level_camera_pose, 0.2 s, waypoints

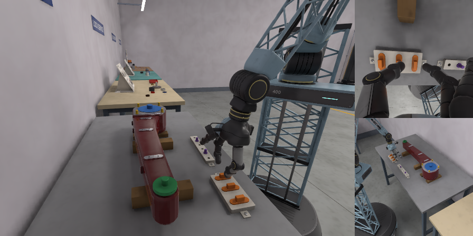R 162 359 519, -15 99 5, -25 -9 96, 44, tips 0 -35 176, 30 125 157, 0 32 178, -30 125 157. Camera 441, 0 34 94, 100 -1 0
R540590380485599505475491596044t500500500i500500500m500500500r500500500

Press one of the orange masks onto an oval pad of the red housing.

R542590381486599508478489597044m500501500r500501500
